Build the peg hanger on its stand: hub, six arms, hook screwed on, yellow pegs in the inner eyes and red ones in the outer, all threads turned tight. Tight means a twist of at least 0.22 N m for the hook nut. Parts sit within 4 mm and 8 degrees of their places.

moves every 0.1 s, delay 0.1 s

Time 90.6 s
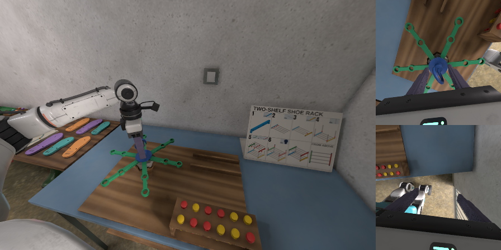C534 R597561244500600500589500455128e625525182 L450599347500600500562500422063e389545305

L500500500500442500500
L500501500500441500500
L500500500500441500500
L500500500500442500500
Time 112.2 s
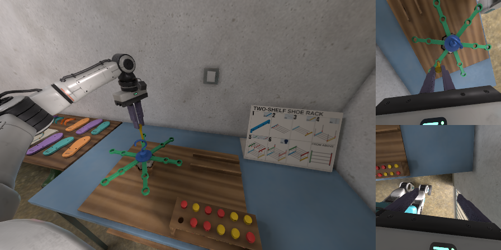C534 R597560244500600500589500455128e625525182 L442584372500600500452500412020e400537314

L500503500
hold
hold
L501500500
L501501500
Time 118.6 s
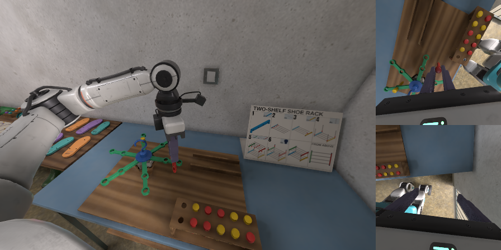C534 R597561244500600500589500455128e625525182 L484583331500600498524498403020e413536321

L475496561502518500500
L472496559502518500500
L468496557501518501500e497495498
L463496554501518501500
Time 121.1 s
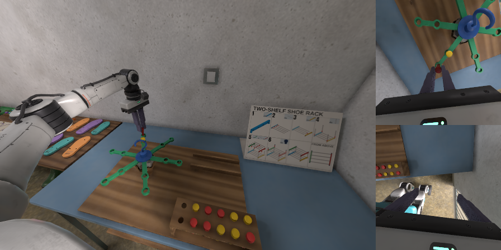C534 R597561244500600500589500455128e625525182 L438600386500600499454499411020e407542318

L500507500
hold
hold
L500500500500500500516
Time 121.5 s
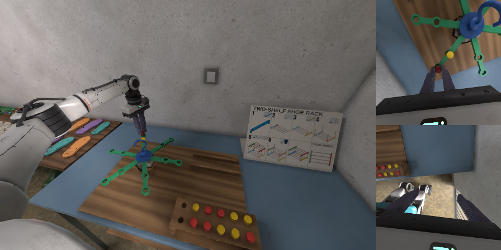C534 R597561244500600500589500455128e625525182 L438603386500600500454500411020e407543318

hold
hold
hold
L500498500
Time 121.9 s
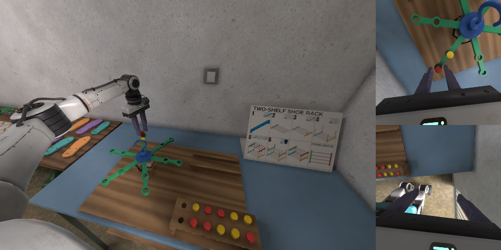C534 R597561244500600500589500455128e625526182 L438603386500600500454500411036e407543318

L500489500
L503481499500501500500
L512481492500503500500
L524485484500504501500
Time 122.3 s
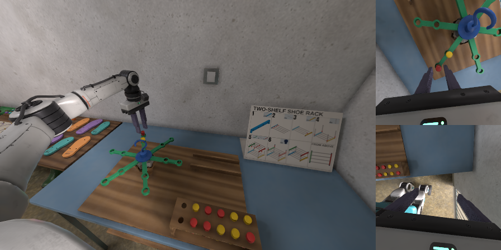C534 R597561244500600500589500455128e625525182 L440597385500600500452500412036e407541318

L539493475500506500500e500498500
L551499467500508500500e502500501
L553504461500508500500e504502502
L551506457499508500500e506502503
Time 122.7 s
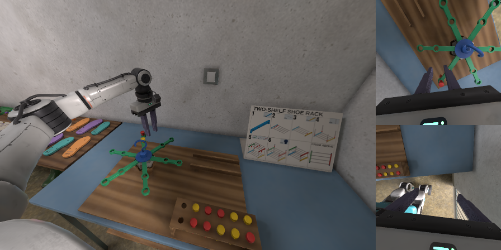C534 R597561244500600500589500455128e625526182 L460596371499600501443500418036e407541319

L547506453499509499500
L543506449499509499500
L539507445499508500500
L536507443499508500500
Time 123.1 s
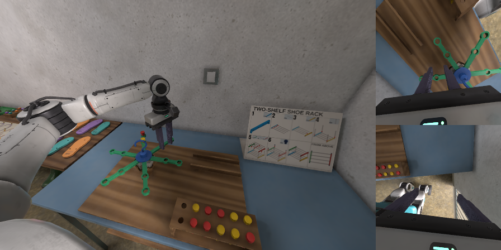C534 R597561244500600500589500455128e625526182 L481599346499600501431500427036e411543320

L533506441499509499500e511501505
L531507440499509499500
L531508440499508500500
L531509441498508500500
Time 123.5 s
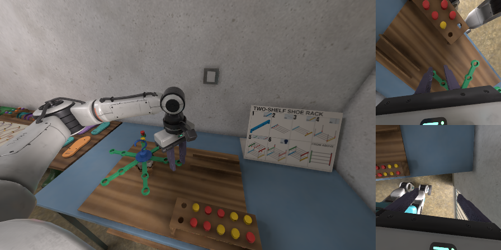C534 R597561244500600500589500455128e625525182 L494601319499600501422500437036e419543323

L530510442498508499500
L528512446499508499500
L521514460499506500500
L513516476499504500500
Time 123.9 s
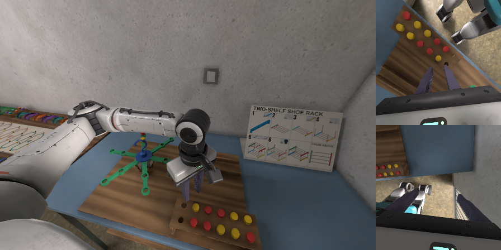C534 R597561244500600500589500455128e625525183 L504606300499600500417500445036e434547326

L506519489
L501520497e500507499
L500513500
hold
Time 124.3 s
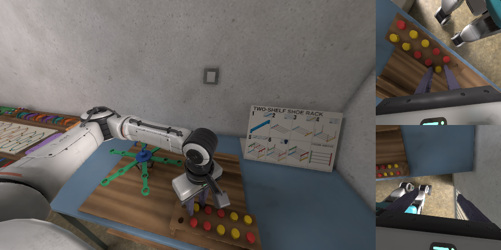C534 R597561244500600500589500455128e625526182 L505614298499600500416499446036e436550326

hold
L500500500
L500500500500500500464
hold
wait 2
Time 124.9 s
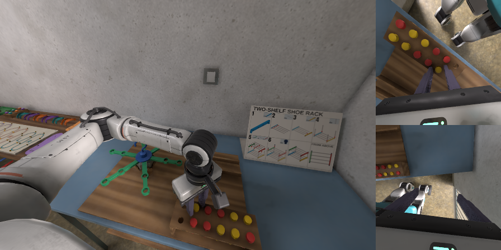C534 R597561244500600500589500455128e625526182 L505614298500600500416499446021e436550326

hold
hold
L500498500
L500486500
L500472500
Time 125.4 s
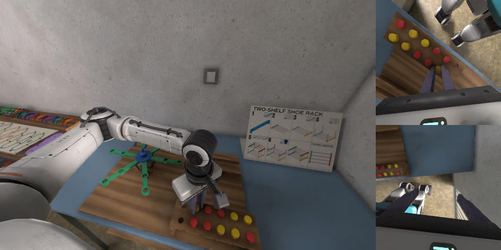C534 R597561244500600500589500455128e625526182 L505611298500600500416500446020e436549326

L500457500
L500448500500501500500
L497455501500504500500
L492467504500508501500e492475499
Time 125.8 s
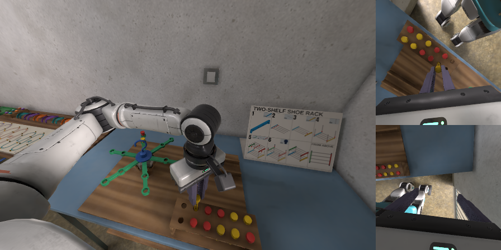C534 R597561244500600500589500455128e625526182 L505594298500600500415500447020e437539327

L477476513500517501500e472479496
L461481521500525500500e453490491
L449487526499530500500e441503486
L444491529500533501500e438506480
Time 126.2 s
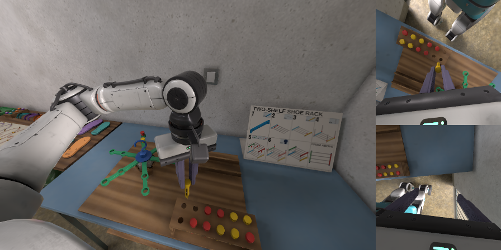C534 R597561244500600500589500455128e625526182 L493583304500600500403500474020e419534323

L442493531500535501500
L443495530501535501500
L448499527501531501500
L456503523500526501500
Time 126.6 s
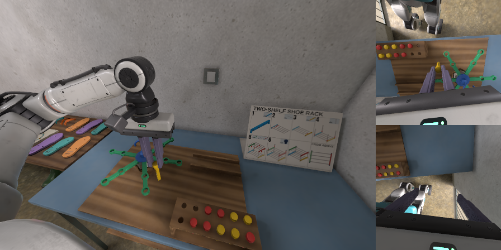C534 R597561244500600500589500455128e625526182 L468580317501600499403501525020e395538310

L472508515500518501500
L488511507501510501500
L497510503
L500506501500501500500
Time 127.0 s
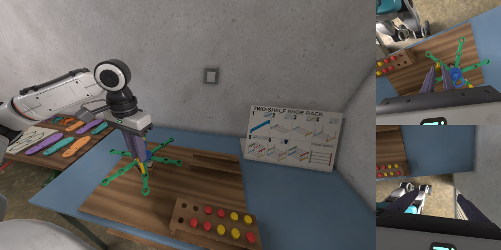C534 R597561244500600500589500455128e625526182 L458584323500600500411500546020e389540305

L500503500
hold
hold
hold
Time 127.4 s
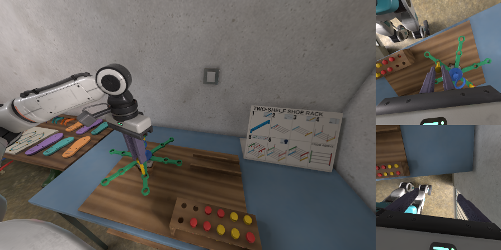C534 R597561244500600500589500455128e625525182 L458585323500600500411500547020e388540305

L500504499
L501508498
L501517499
L500526500
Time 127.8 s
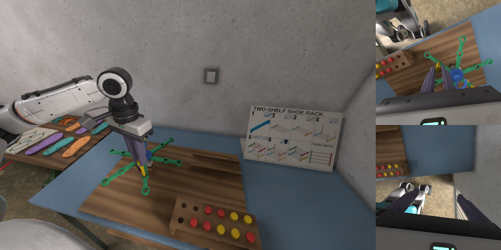C534 R597561244500600500589500455128e625525182 L458591323499600499411500546020e388541304

L500530500
L500529500
L500522500
L500514500
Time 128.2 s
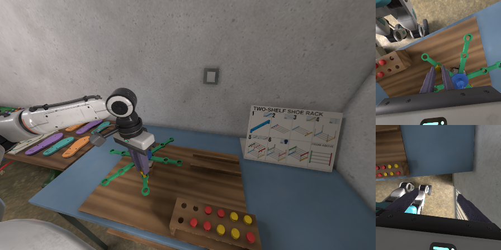C534 R597561244500600500589500455128e625525182 L458602322500600499411500546020e386544303

L500507500
hold
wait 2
L500500500500500500516
hold
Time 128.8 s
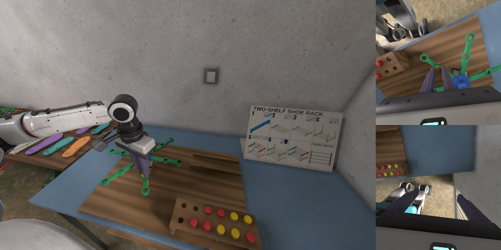C534 R597561244500600500589500455128e625525182 L458603323500600500411500546020e386544303

hold
hold
hold
hold
L500494499
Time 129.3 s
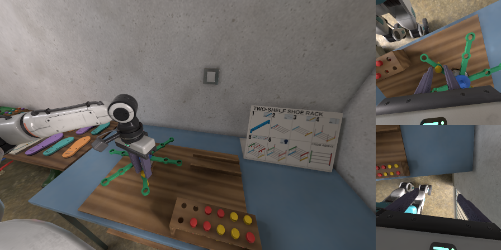C534 R597561244500600500589500455128e625525182 L458603323500600500411500546036e386544303

L500484499500499500500
L506481495500495500500
L517486488500488500500e512496513
L531494478500480500500e523498522
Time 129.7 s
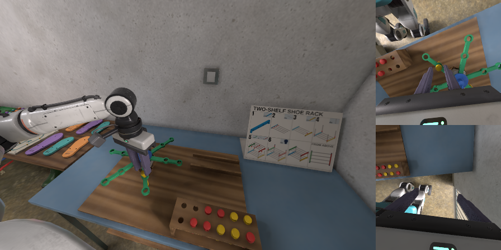C534 R597561244500600500589500455128e625525182 L460597321500600500409500541036e389543305

L544501467500473500500e537500531
L552507460500468500500
L554510459499466500500
L553513459499465500500
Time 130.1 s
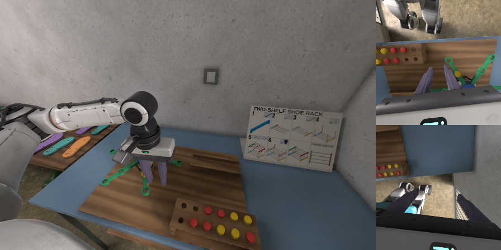C534 R597561244500600500589500455128e625526182 L479598306499600500400499501036e411544320

L553516459500465499500
L546518465500469499500e561507514
L533520475499476499500
L519521486499485499500
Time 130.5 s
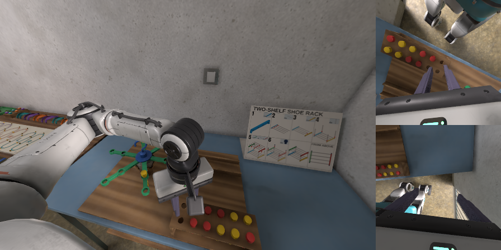C534 R597561244500600500589500455128e625526182 L500605290499600500411499455036e437547327

L507523494499493499500
L501518499
L500508501500500499500
hold
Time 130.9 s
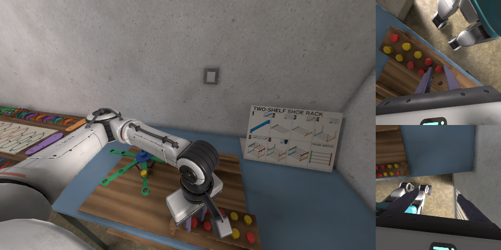C534 R597561244500600500589500455128e625525182 L503614287499600499416499446036e439552326

L500500500
hold
L500500500500500500464
hold
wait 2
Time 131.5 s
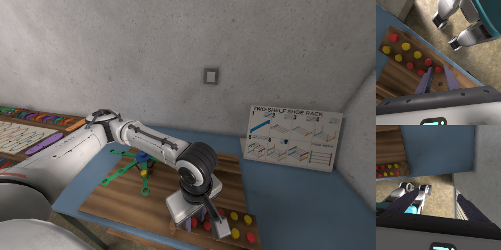C534 R597561244500600500589500455128e625526182 L503614287500600500416500446026e439552326

hold
hold
L500492500
L500478500
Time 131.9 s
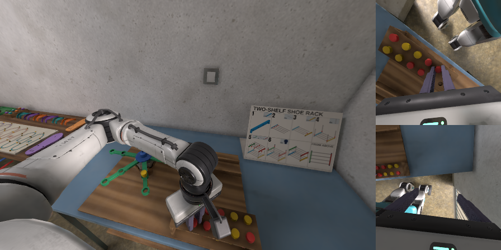C534 R597561244500600500589500455128e625526182 L503612287500600500416500446020e439551326

L500462500
L500449500
L497449502500503501500e501465500
L493460504500509501500e492464499
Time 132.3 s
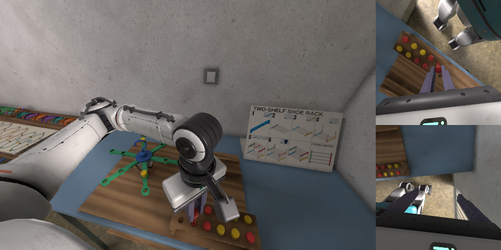C534 R597561244500600500589500455128e625526182 L503593288500600500415500448020e440540327

L480472510500518500500e473479497
L461479520500529500500e448490492
L447484527500536500500e431495484
L442489529500539501500e428503477
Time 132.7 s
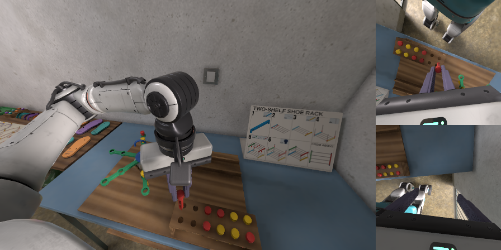C534 R597561244500600500589500455128e625526182 L488582295501600500401501485020e419532323

L443493529500539501500e435509471
L446498527500537501500
L457503522501531501500
L474510514501520501500
